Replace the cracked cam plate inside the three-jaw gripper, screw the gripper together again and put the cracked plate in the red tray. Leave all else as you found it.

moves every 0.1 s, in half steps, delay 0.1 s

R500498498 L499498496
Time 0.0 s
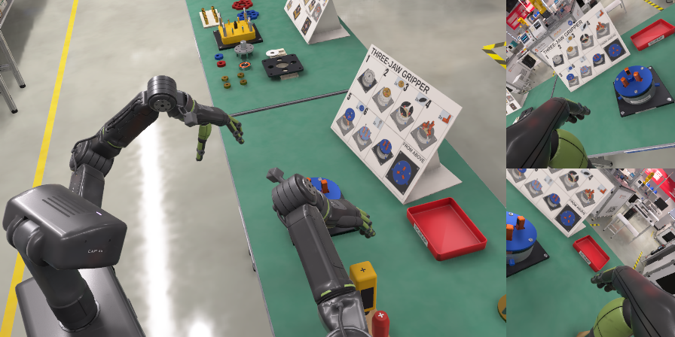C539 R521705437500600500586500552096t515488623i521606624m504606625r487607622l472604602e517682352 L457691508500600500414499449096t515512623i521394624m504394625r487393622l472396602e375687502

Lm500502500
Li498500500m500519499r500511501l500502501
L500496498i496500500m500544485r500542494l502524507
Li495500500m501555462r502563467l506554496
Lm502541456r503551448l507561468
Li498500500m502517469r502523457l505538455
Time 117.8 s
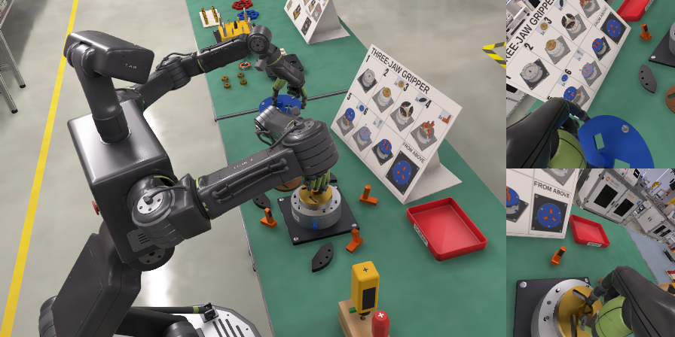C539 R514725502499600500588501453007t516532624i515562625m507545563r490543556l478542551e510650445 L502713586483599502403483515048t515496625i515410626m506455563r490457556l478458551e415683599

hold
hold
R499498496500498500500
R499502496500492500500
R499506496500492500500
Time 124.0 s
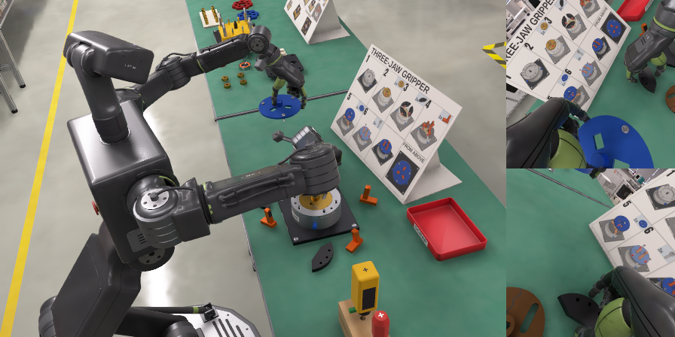C539 R521747542499600501552500585027t515518624i515577625m507544574r490540566l479539560e512667450 L502713587483599502403483515048t515496625i515410626m506455563r490457556l478458551e415683599

Rt500504500i500495500
Ri500495500
Rt500503500i500495500 Lt502480499
Rt500504500i500494500
Ri500494500
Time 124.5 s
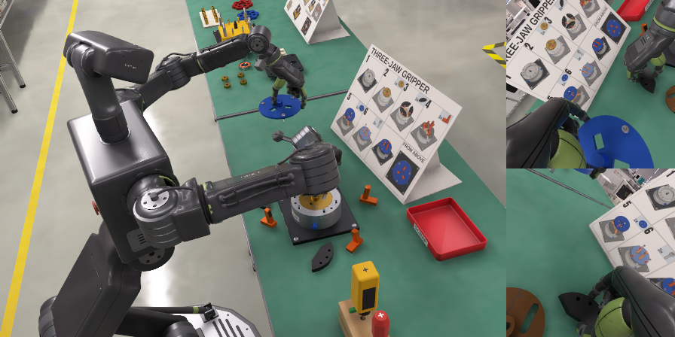C539 R521746542499600501552500585022t515522624i515574626m507544574r490540566l479539560e512667450 L502713587483599502403483515048t515496625i515410626m506455563r490457556l478458551e415683599

Rt500499500i500493500
Rt500503499i501493498
Rt501509498i502489497m500500498r500500497l500500498
Rt501514497i502487497m500500497l501500497
R497496496r500500497
R497484496m500500497r500500497l501501497
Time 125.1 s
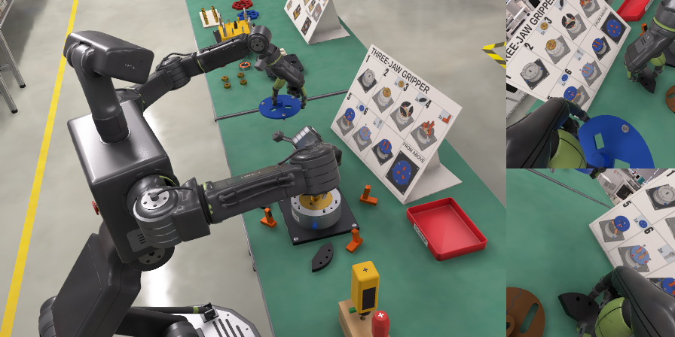C539 R521747542499600501552500585019t515523624i515571625m507544572r490540564l479539557e512667449 L502713586483599502403483515048t515496625i515410626m506455563r490457556l478458551e415683599

R499466496m500500497r500500497
R499442486500498500500m500500497r500500497l500500498
R496428470500494500500m500500497r500500497l500500498
R493428444500486500500
R488436423500482500500m500500497r500501497l500501498
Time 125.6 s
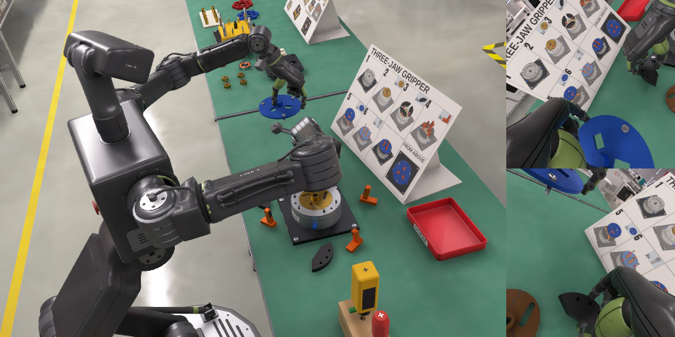C539 R521734537499600501550500587019t515523624i515571625m507544567r490540559l479539554e513658441 L502713587483599502403483515048t515496625i515410626m506455563r490457556l478458551e415683599

R488438413500480502500
R488444413500478502500m500500497l500501498
R488462421500480500500e492478420
R488486433498484500500m500501498r499501499l500501499
R494516460498490502500
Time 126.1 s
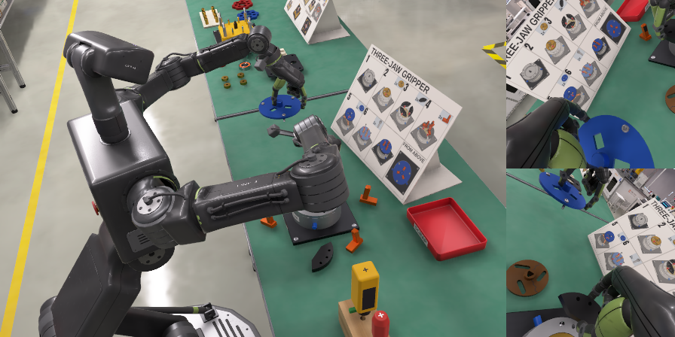C539 R518721516500600501533499594019t515523624i515571625m507544563r490541557l479541551e512651417 L502713586483599502403483515048t515496625i515410626m506455563r490457556l478458551e415683599

R497536486
R498530498r500502499
R498510498
hold
hold
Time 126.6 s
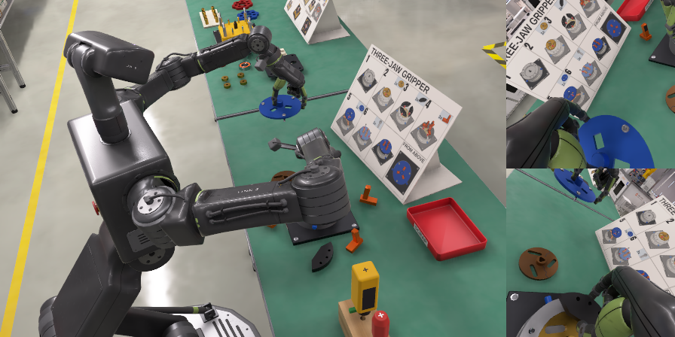C539 R517727513499600500530500595020t515523624i515571625m507545563r490543556l478541551e512654416 L502713586483599502403483515048t515496625i515410626m506455563r490457556l478458551e415683599

hold
hold
hold
R498502498500500498500 Lt500481500
R498506498499498496500
R498508498
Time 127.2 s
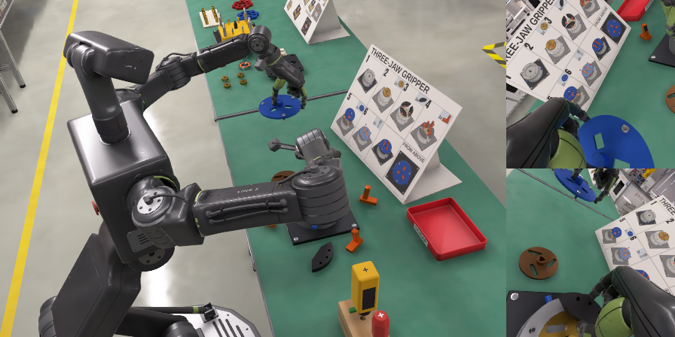C539 R517728512500600500530500595020t515523624i515571625m507545563r490543556l478541551e512654417 L502713586483599502403483515048t515496625i515410626m506455563r490457556l478458551e415683599

R500506498
R500506498
R500506498
R498508498
R498506498
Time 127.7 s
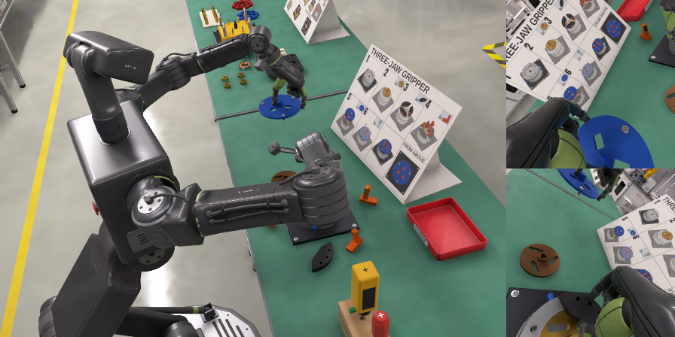C539 R517730513500600500530500596020t515523624i515571625m507545563r490543556l478541551e513656417 L502713586483599503403483515048t515496625i515410626m506455563r490457556l478458551e415683599

hold
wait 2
Rt501506499i501494499
R500496498t500499500i500499500
R500492498t500498500i500502500
R498484498t500496500i500504500
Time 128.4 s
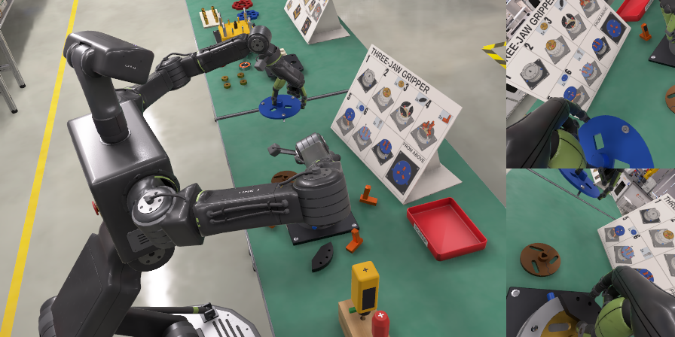C539 R518730513500600500530500596022t515521624i515572626m507545563r490543556l478541551e513656417 L502713586483599502403483515048t515496625i515410626m506455563r490457556l478458551e415683599

R497462496t500497500i500504500
R493444497500502500500m500500501r500499501l500500501
R474456501500512500500m500499505r500498504l500500503e493466506
R453482508500524500500t500499500m500498507r500499503l500499503
R439504511500532500500m500498508r500499506l501498505
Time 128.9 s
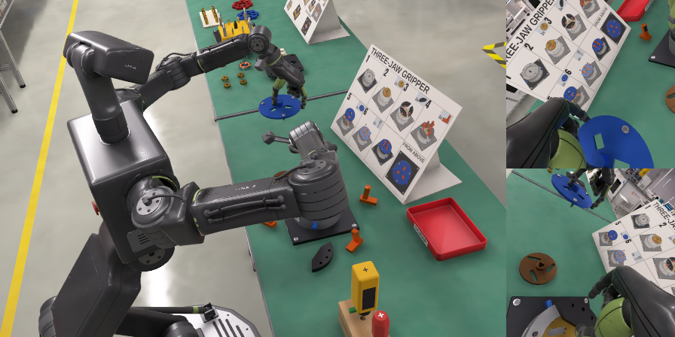C539 R512722513500600500538500592027t515518624i515576626m507544567r490541559l478541553e511649418 L502713586483599503403483515048t515496625i515410626m506455563r490457556l478458551e415683599

R435514511500534500500t500499500m499500506l500499503
R435518511500534500500m499501504l500500503
R435518509502536500500r500500502l500500502
R433518510502536500500r500500502
R433518510500534500500m500500501r500500502
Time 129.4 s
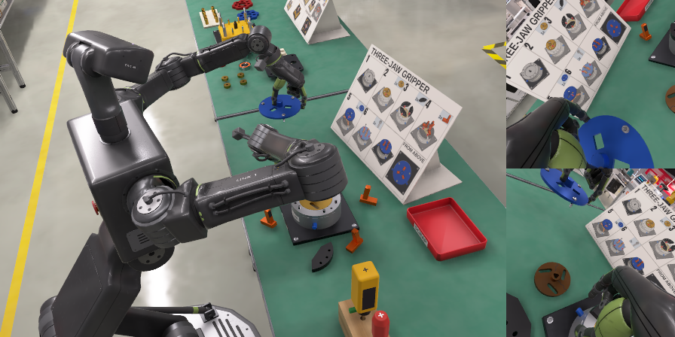C539 R495726516500600501566499575027t515518624i515576626m506544573r490541564l478540558e513652433 L502713586483599502403483515048t515496625i515410626m506455563r490457556l478458551e415683599

R435518509500534502500l501500501
R437518509500534502500r500499501
R438522509500534500500
R442526508500532500500l500499501
R456542505500524500500 Lt501480499
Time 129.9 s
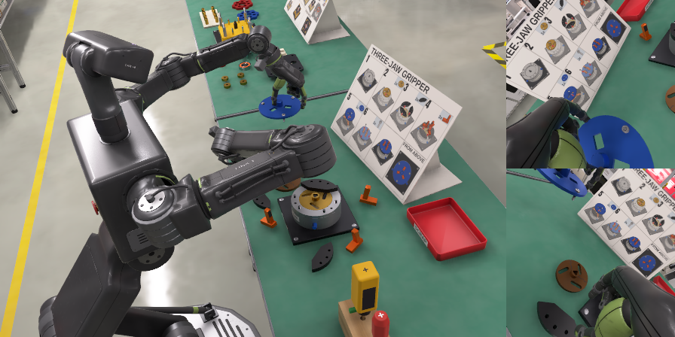C539 R478733519499600501586500552027t515518624i515576626m506544574r490540566l479539559e509658456 L502713587483599502403483515048t515496625i515410626m506455563r490457556l478458551e415683599

R472552502500512500500
R485536499500504500500
R495512497
hold
hold
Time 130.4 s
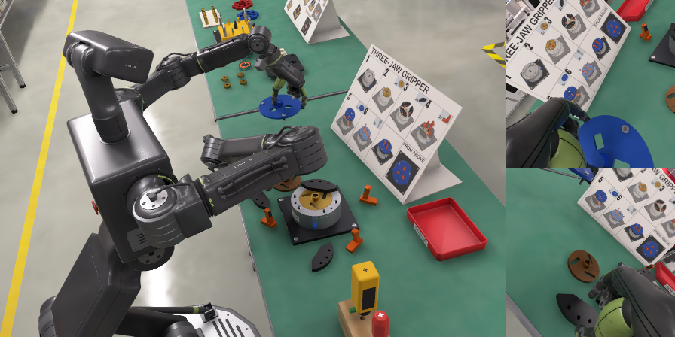C539 R475740520499600501588500547027t515518624i515576626m506544574r490540566l479539560e507664462 L502713586483599502403483515048t515496625i515410626m506455563r490457556l478458551e415683599

hold
R500512498t500497500i500502500
R502526498
R502530498
R500524498
R498512498
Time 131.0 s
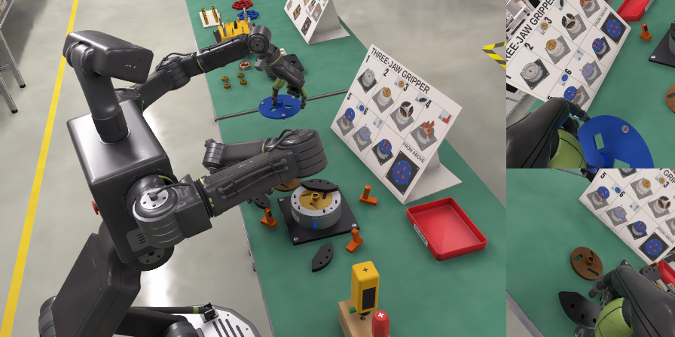C539 R475746520499600500589500547031t515515624i515578626m506544574r490540566l479539560e507668463 L502713587483599502403483515048t515496625i515410626m506455563r490457556l478458551e415683599

hold
hold
Rt500505500i500495500
hold
Rt500505500i500494500
Rt500504500i500494500
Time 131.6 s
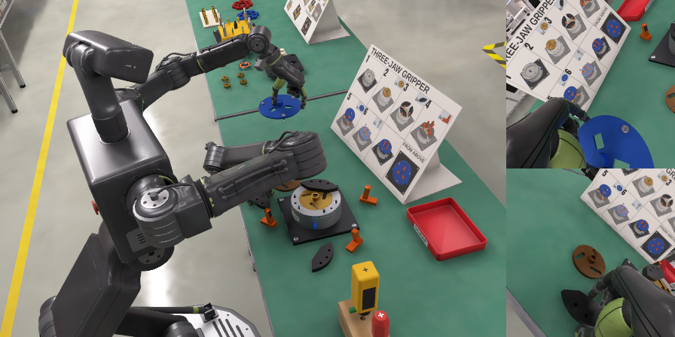C539 R475747520499600501588500547026t515519624i515576626m506544574r490540566l479539560e507668463 L502713587483599502403483515048t515496625i515410626m506455563r490457556l478458551e415683599

Rt500504500i500494500
Ri500493499
Rt500504500i500497499
Rt500502500i501495499
Rt500507498i501491498m500500498r500501498l500501498
Rt501512497i502486497m500500497r500500497l501500497
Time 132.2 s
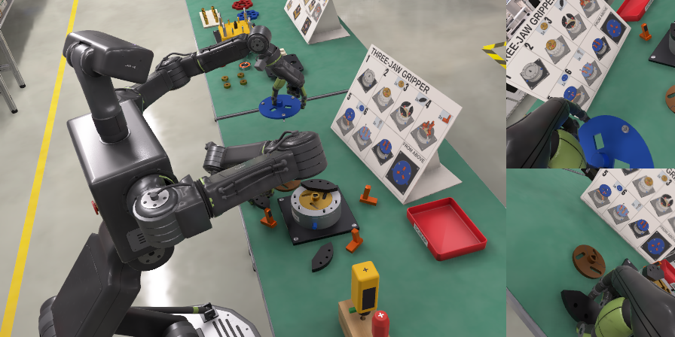C539 R475747520499600501588500547021t515522624i515572625m506544574r490540566l479539560e507668463 L502713587483599502403483515048t515496625i515410626m506455563r490457556l478458551e415683599

R500496498i502486497m500500497r500500497l501501497
R500482498t501512498m500500497r500500497l501501497
R501462496m500500497r500500497
R516442487502504500500m500500497r500500497l500500498
R531428473500508500500m500500497r500500497l500500498
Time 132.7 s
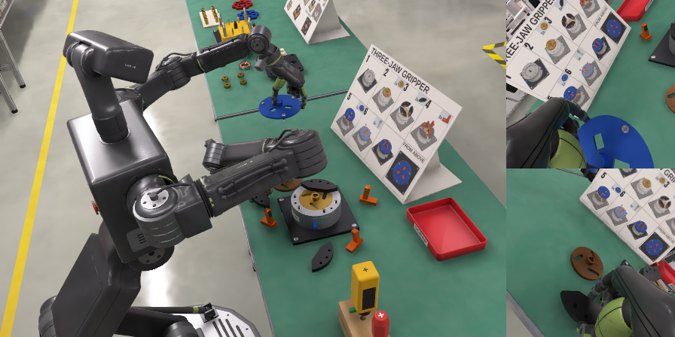C539 R475742520499600501589500546020t515522624i516570625m506544569r490540561l479540555e508663461 L502713587483599502403483515048t515496625i515410626m506455563r490457556l478458551e415683599

R552430456500514500500
R568438445500520500500m500500497r500501497l500501498
R575444439500522500500
R573446440500522500500t502513497m500500497l500501498
R570460443500520500500e503472416
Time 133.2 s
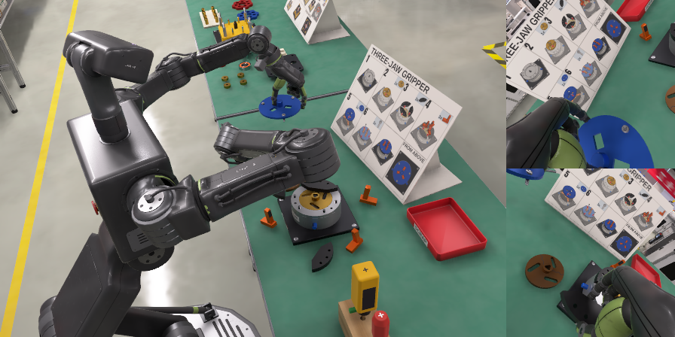C539 R492725507499600501595500532020t515522624i516570625m506544565r490541557l479541552e512652438 L502713586483599502403483515048t515496625i515410626m506455563r490457556l478458551e415683599

R561482449500518500500m500501498r499501499l500501499
R536516468 Lt502480500
R512540489500504500500
R500532498r500502499
hold
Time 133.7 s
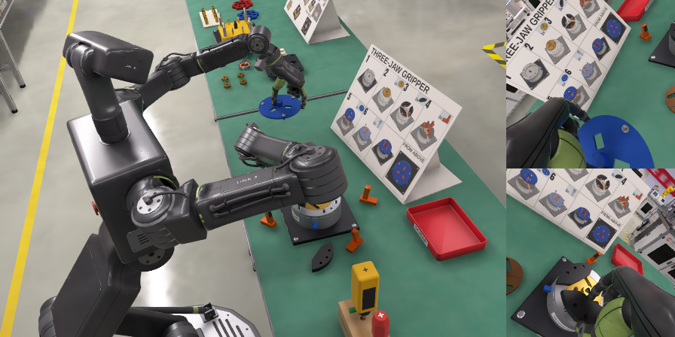C539 R502727499499600501598501521020t516523624i516570625m506545562r490542556l478542551e513654429 L502713586483599502403483515048t516496625i515410626m506455563r490457556l478458551e415683599

R498498498
hold
hold
hold
hold
R500502498498500498500
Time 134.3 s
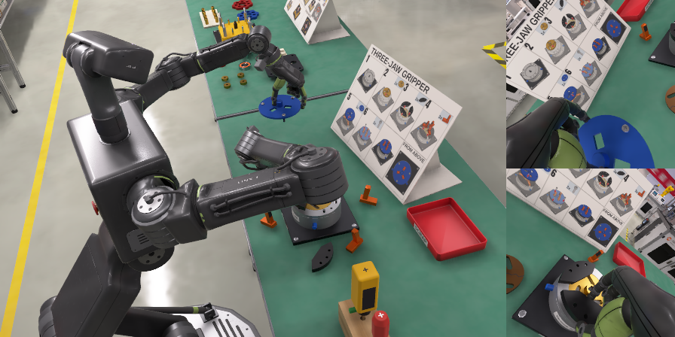C539 R502727499499600501598500521020t516523624i516570625m506545562r490543556l478542551e513654429 L502713586483599502403483515048t516496625i515410626m506455563r490457556l478458551e415683599

R502506498
R502508498
R499506496
R497506496
R498506498
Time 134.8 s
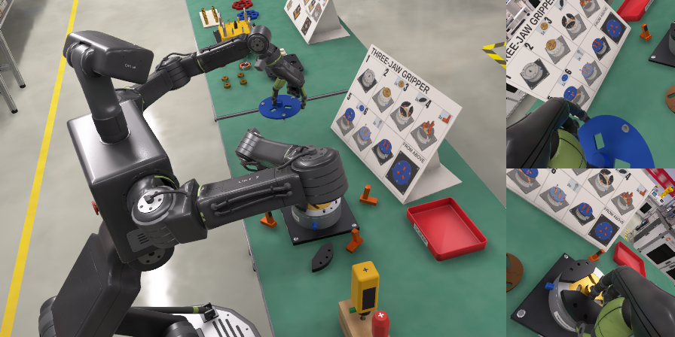C539 R503729499500600500598500521020t516523624i516570625m506545562r490543556l478542551e513655430 L502713586483599502403483515048t516496625i515410626m506455563r490457556l478458551e415683599

R500506498 Lt500480499
R500506498
hold
hold
hold
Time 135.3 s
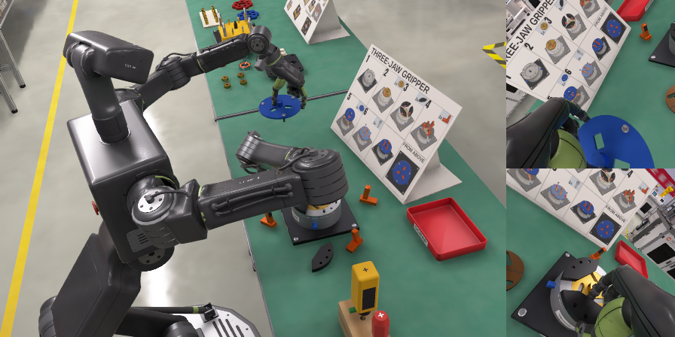C539 R503731499500600500598500521020t516523624i516570625m506545562r490543556l478542551e514656431 L502713586483599502403483515048t515496625i515410626m506455563r490457556l478458551e415683599

Rt500506499i500494499
R500496498t500499500i500499500
R500492498t500498500i500502500
R499484496t500496500i500504500
R499458494
R501436487500504500500m500500501r500499501l500500501
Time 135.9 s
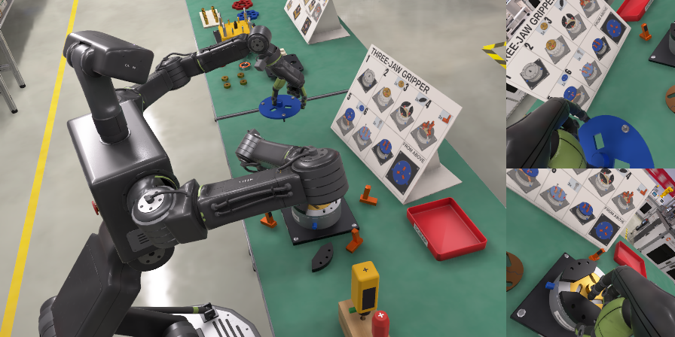C539 R503727499500600500598500521026t516519624i515574625m506545562r490543556l478542551e513654429 L502713587483599502403483515048t515496625i515410626m506455563r490457556l478458551e415683599

R508456470500516500500i500502500m500499505r500498504l501498503
R514492450500530500500m500499506l501497504
R520516439500538500500m500500506r500498506l500499503
R521522434500540500500m500500506r500500504l500499502
R519522435500540500500m500500505r500500504l500500502
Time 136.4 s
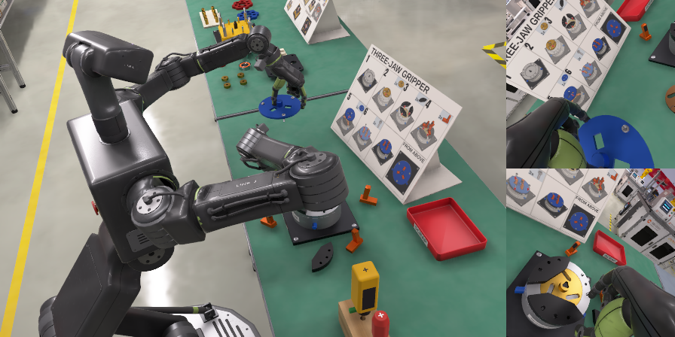C539 R507724486500600501600500495027t516518624i515576625m506544570r490541562l478540555e513653421 L502713586483599502403483515048t515496625i515410626m506455563r490457556l478458551e415683599

R519522435500540500500m500500504r500500502e499512467
R519522435500538500500m500500502r500500502l500500502
R519520435500538500500r500500502
R520522437500540500500l501500502
R519528443500538500500r500499501
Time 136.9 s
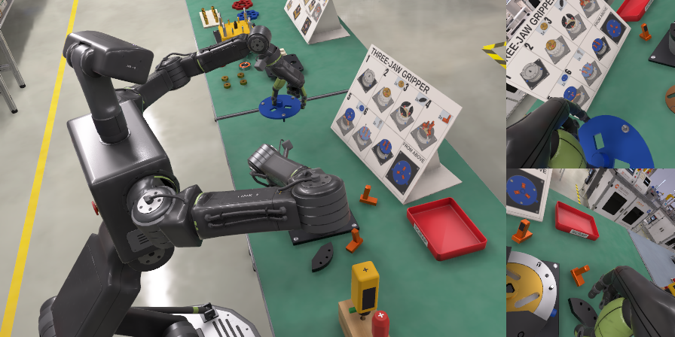C539 R513731469500600501591501459027t516518624i515576625m506544574r490541565l478539558e512657411 L502713586483599502403483515048t515496625i515410626m506455563r490457556l478458551e415683599

R513544454498526500500
R508556468498516500500l500500501
R503540483500508500500
hold
hold
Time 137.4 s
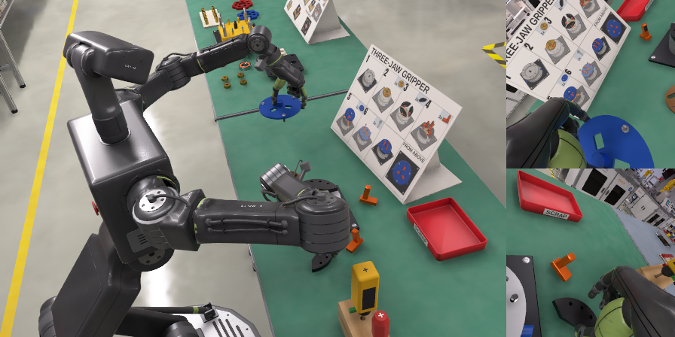C539 R515740462499600501584501446027t516518624i515576625m506544574r490540566l479539559e512664408 L502713586483599503403483515048t515496625i515410626m506455563r490457556l478458551e415683599

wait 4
R498498500
hold
hold
hold
R500514498t500497500i500503500
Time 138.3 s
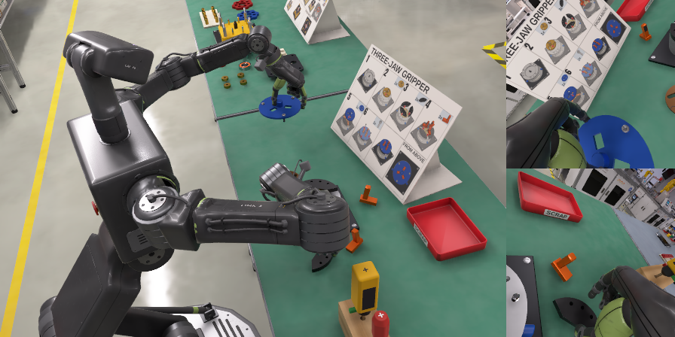C539 R515740463500600501584501446027t516518624i515576625m506544574r490540566l479539559e512663408 L502713586483599503403483515048t515496625i515410626m506455563r490457556l478458551e415683599

R498528498
R498530498
R500522498
R498512498
hold
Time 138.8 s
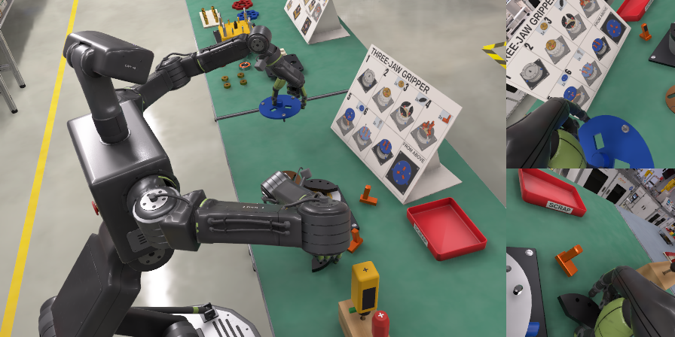C539 R515747462499600501584501446031t516515624i515579625m506544574r490540566l479539559e513667409 L502713586483599503403483515048t515496625i515410626m506455563r490457556l478458551e415683599

hold
Ri500499500
Rt500506500i500495500
hold
Ri500495500
Rt499504500i500495500
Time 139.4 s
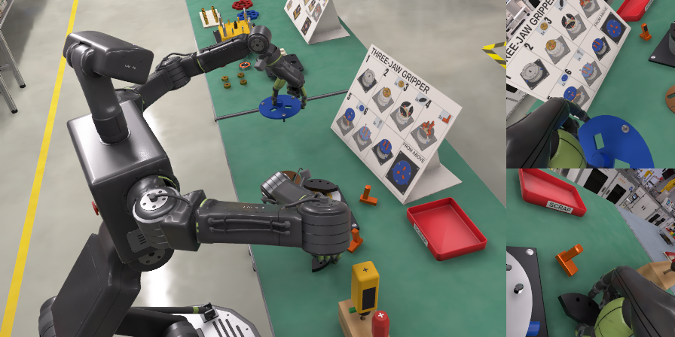C539 R515747463500600501584501446025t516520624i515576625m506544574r490540566l479539559e513667410 L502713586483599503403483515048t515496625i515410626m506455563r490457556l478458551e415683599

Ri500495500
Rt500503500i500495500
Rt500504500i500494500
Rt500499500i500494500
Rt500499500i500497500
Rt500505499i501493498
Rt501511498i502488497m500500497r500500497l500500498
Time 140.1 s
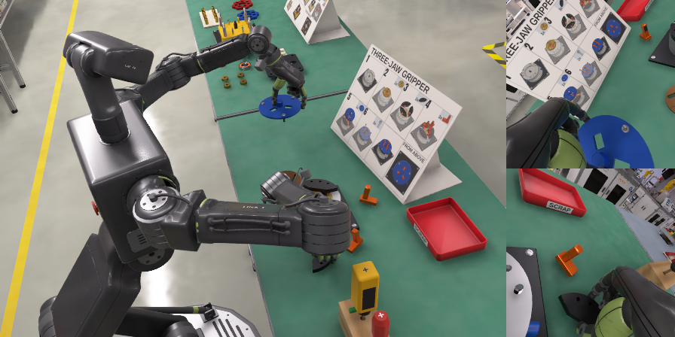C539 R515747463500600501584501446022t515521624i515573626m506544574r490540566l479539559e513667410 L502713586483599503403483515048t515496625i515410626m506455563r490457556l478458551e415683599

Rt501514497i502486497l501500497
R500496498m500500497r500500497
R500482498m500500497r500500497l501501498
R500460502m500500497r500500497l500500498
R502432508502502500500m500500497r500500497l500500498e495458495
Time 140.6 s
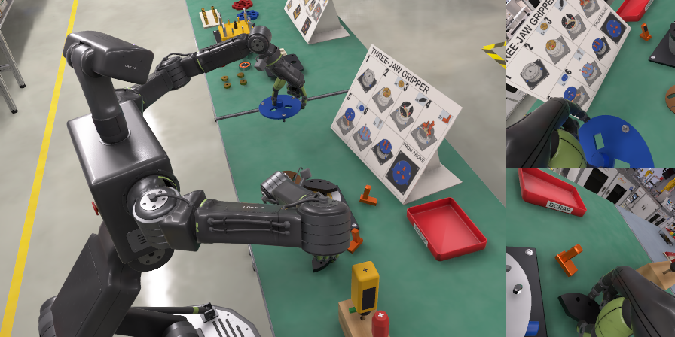C539 R515744462499600501584501446019t515523624i516571625m506544570r490540562l479540556e512665409 L502713586483599503403483515048t515496625i515410626m506455563r490457556l478458551e415683599

R504414520500504500500m500500497r500500497l500500498
R510420547500512500500
R516438576500520500500m500500497r500501498l500501498e505448585
R519450592500524500500e498436611
R519454594500524500500e492448608
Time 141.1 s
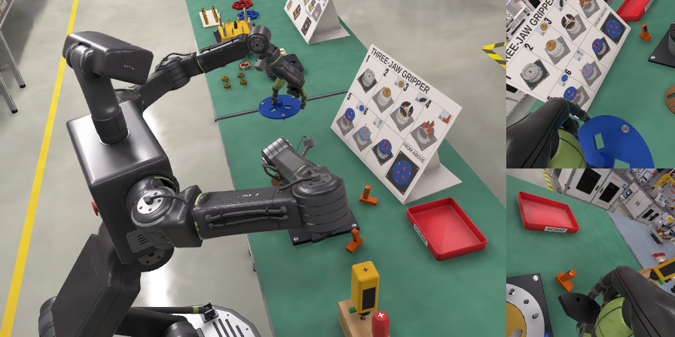C539 R518726475500600501578501438019t515523624i516571625m506544565r490540558l479541553e512651424 L502713586483599503403483515048t515496625i515410626m506455563r490457556l478458551e415683599

R516470587500522500500m500501498r500501499l500501498e491480596 Lt500480499
R513490573500518500500e494504581
R509522541500510500500
R504540511t502513497r499501499
R499532496
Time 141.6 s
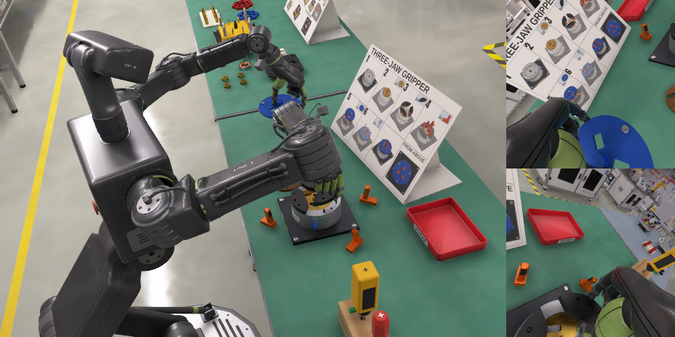C539 R522725494499600500567501426020t515523624i516571625m506545563r490541557l478542551e511651441 L502713587483599502403483515048t515496625i515410626m506455563r490457556l478458551e415683599

hold
hold
hold
hold
hold
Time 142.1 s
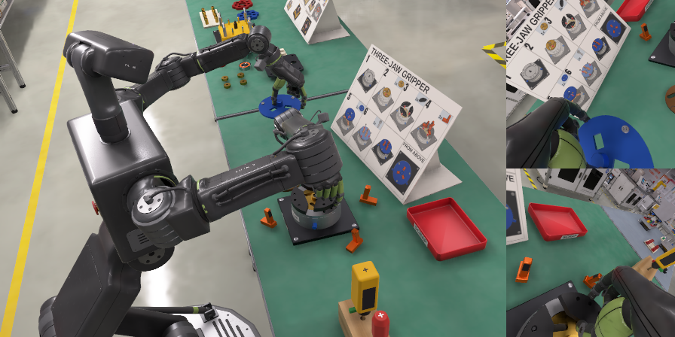C539 R522727493500600501568501426019t516524624i516571625m506545563r490542556l478542551e512652441 L502713587483599502403483515048t515496625i515410626m506455563r490457556l478458551e415683599

R501498496
hold
R501498496
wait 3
R497500496
R495504497500502500500
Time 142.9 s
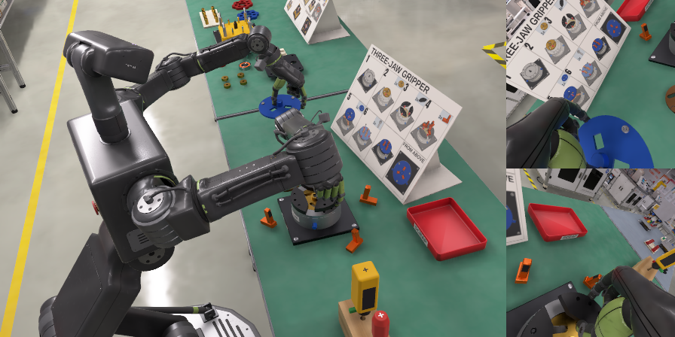C539 R522727493500600501568501426019t516524624i516571625m506545563r490542556l478542551e512652441 L502713587483599502403483515048t515496625i515410626m506455563r490457556l478458551e415683599

R496506499
R498506498
R500506498
R499508496
R499508496
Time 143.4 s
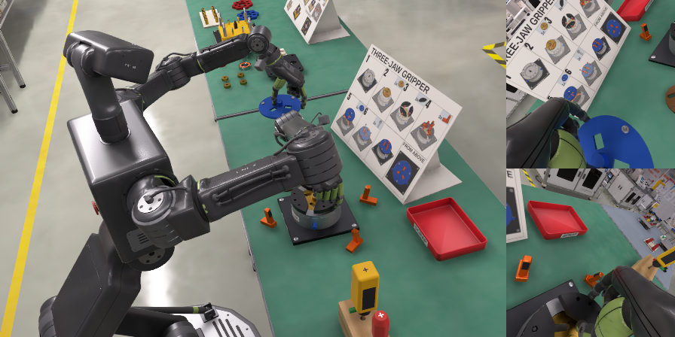C539 R522730493499600501567501426019t516524624i516571625m506545563r490542556l478542551e512653442 L502713587483599502403483515048t515496625i515410626m506455563r490457556l478458551e415683599

R498508498
R498504498
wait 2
Rt500506499i500493499
R500496498t499500500i500499500
R500492498t500498500i500502500
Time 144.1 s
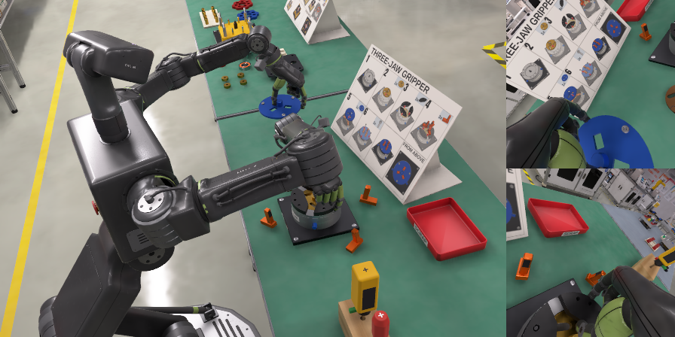C539 R521731493500600501567501426020t516523624i515572626m506545563r490542556l478542551e512654442 L502713587483599502403483515048t515496625i515410626m506455563r490457556l478458551e415683599

R499484496t500496500i500504500
R497458496i500504500
R487436499498500498500t500497500i500502500m500500501r500500501l500500501e486450501
R449450500495498495500i500501500m500499505r500499504l500499504e475440530
R409480505490498490500m500500506l501497504e465444560
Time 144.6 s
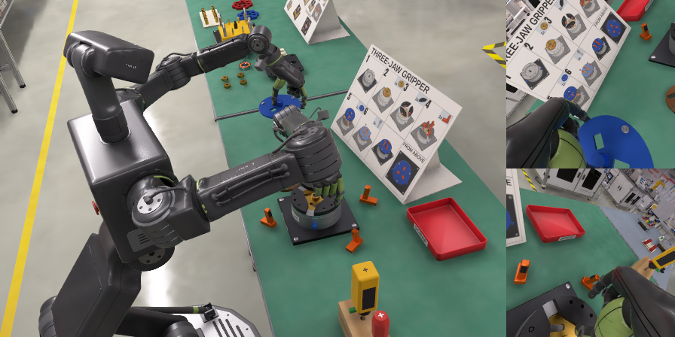C539 R520722493501600500567500426027t515519624i515576626m506545563r490542557l478542551e509645443 L502713586483599503403483515048t515496625i515410626m506455563r490457556l478458551e415683599

R391500504487498488500t500499500m500500506r500499507l500499504e463464579
R389508505487498488500m500500506 Lt502480500
R389510505490498490500m500499505r500500504l500500502
R392518502490498490500r500500502e470528584
R416538501491498494500l501500502e488564568
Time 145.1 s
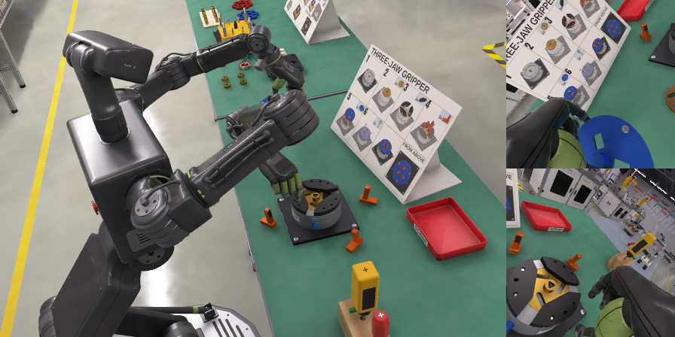C539 R491723494511599490568485428027t515518624i515576626m506544573r490540565l478540556e500642465 L502713587483599502403483515048t515496625i515410626m506455563r490457556l478458551e415683599

R445554501493500497500m500500501r500500501e501588547
R475538499498500498500l500500502e506566521
R491512498l500500501e503524505
R497500496e502502500
Rl501499501e500498500
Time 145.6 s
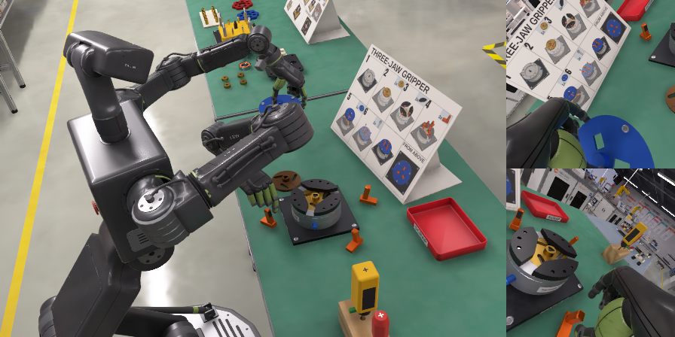C539 R481731495514598486568480429027t515518624i515576626m506543574r490540566l478540559e500655471 L502713586483599502403483515048t515496625i515410626m506455563r490457556l478458551e415683599

hold
hold
hold
hold
R502514500500498500500t500505500i500494500e508526498
R502528502500496500500e512546498
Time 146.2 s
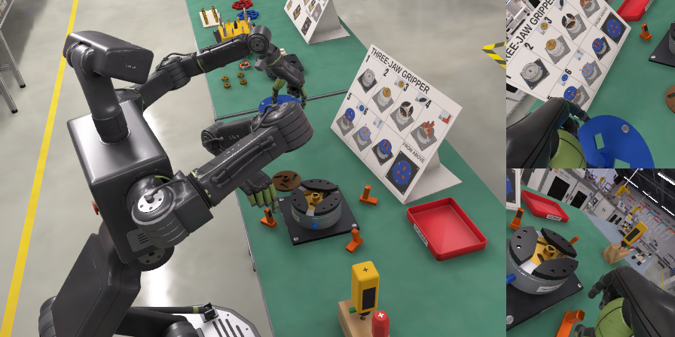C539 R481731495514598486568480429027t515518624i515576626m506543574r490540566l479539560e501656471 L502713587483599502403483515048t516496625i515410626m506455563r490457556l478458551e415683599

R500530500i500494500e508548500
R500524498t500504500i500495500e506538499
R500514498502500500500
Rt500504500
Rt500502500i500496499
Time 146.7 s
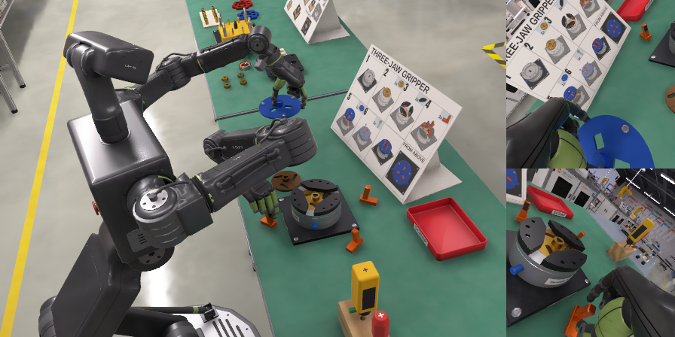C539 R482738495514598487569480430016t516524624i515568626m506543574r490540566l479539560e502664471 L502713587483599502403483515048t516496625i515410626m506455563r490457556l478458551e415683599

Rt500506499i501492498m500500498r500500498l500501498
R499498496t499504500i500495500m500501500r501500500l500501500
Rm500500501r500500501l500500501 Lt500480499
Rt500503501i500498501m500500501r500500501
Rt500504500i500495500
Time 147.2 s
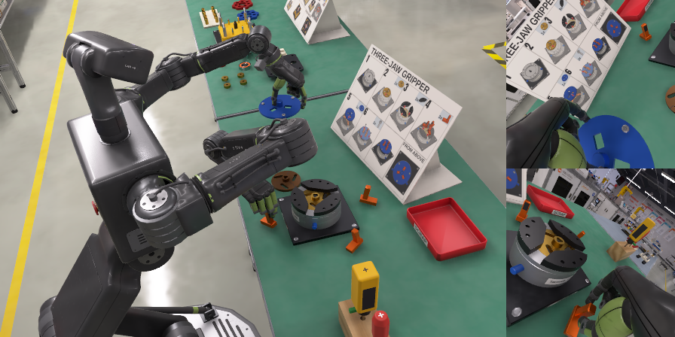C539 R482738495514598487569480430008t515530624i516562626m506544574r490540566l479539560e502664471 L502713587483599502403483515048t515496625i515410626m506455563r490457556l478458551e415683599

Rt500505500i500495500
Rt500505500i500498500
Rt500502499i500497499
Rt500505498i501493497m500500499r500500499l500500499
Rt501509497i502488496m500500497r500500497l501500497
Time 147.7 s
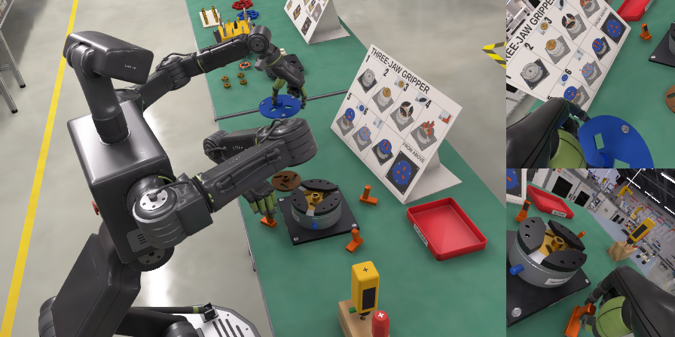C539 R482738495514598487569480430003t515533625i516559626m506544574r490540566l479539560e502664471 L502713587483599502403483515048t515496625i515410626m506455563r490457556l478458551e415683599

Rt501512496i502488496
R498496498i502490497m500500497r500500497l501501497
R498480498m500500497r500500497l501500497
R500458498m500500497r500500497
R508432500i501489496m500500497r500500497l500500498e501446485
